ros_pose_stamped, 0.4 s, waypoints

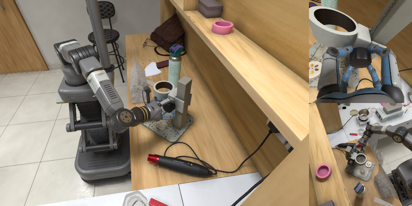R 355 432 172, -51 79 -33, 86 43 -29, 47, tips 0 -33 123, 31 0 123, 0 27 123, -29 0 123. Camera 860 313 674, -73 9 -68, 14 99 -2
pose: {position: {x: 0.3547, y: 0.4316, z: 0.1716}, orientation: {x: -0.499, y: -0.645, z: -0.195, w: 0.544}}
gripper: {position: 0.0469}
thumb: {thumb_x: 0.0000, thumb_y: -0.0328, thumb_z: 0.1228}
index: {index_x: 0.0312, index_y: 0.0000, index_z: 0.1228}
middle: {middle_x: 0.0000, middle_y: 0.0275, middle_z: 0.1228}
ring: {ring_x: -0.0286, ring_y: 0.0000, ring_z: 0.1226}

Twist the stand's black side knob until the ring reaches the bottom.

pose: {position: {x: 0.3545, y: 0.4308, z: 0.1681}, orientation: {x: -0.427, y: -0.676, z: -0.298, w: 0.521}}
gripper: {position: 0.0319}
thumb: {thumb_x: 0.0000, thumb_y: -0.0180, thumb_z: 0.1182}
index: {index_x: 0.0117, index_y: 0.0000, index_z: 0.1160}
middle: {middle_x: 0.0000, middle_y: 0.0082, middle_z: 0.1149}
ring: {ring_x: -0.0089, ring_y: 0.0000, ring_z: 0.1150}
